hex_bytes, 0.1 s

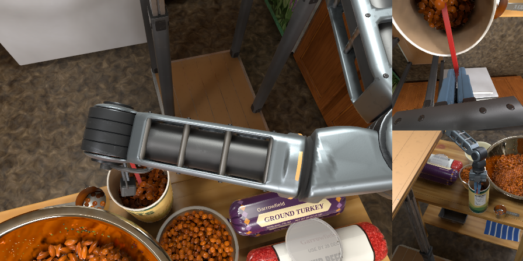R -139 560 226, -18 92 35, -90 -1 -43, 8. Camera 838, 3 92 40, 100 -3 0

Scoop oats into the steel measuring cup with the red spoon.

78B7FF8278128DC815F0E
